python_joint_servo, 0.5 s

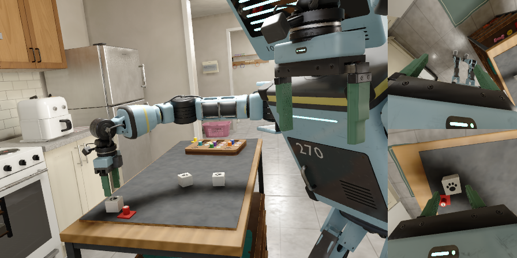R joints 119 42 -99 55 -85 86 46, 636 -414 926, 0 -1 -100, -55 -84 1, 62. L joints -8 132 62 105 128 -98 50, 421 264 1188, 0 0 -100, 0 -100 0, 110. Torso joints 410. Base. Camera 735 557 1275, -39 -90 -18, -91 41 -10
right.servo_j([2.086, 0.728, -1.724, 0.956, -1.477, 1.502, 0.801])
right.gripper.move(0.062)
left.servo_j([-0.134, 2.307, 1.087, 1.824, 2.235, -1.706, 0.878])
left.gripper.move(0.110)
torso.move(0.410)
base.move(0.000, 0.000, 0.000)

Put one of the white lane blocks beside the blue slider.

right.servo_j([2.052, 0.720, -1.724, 0.942, -1.482, 1.471, 0.804])
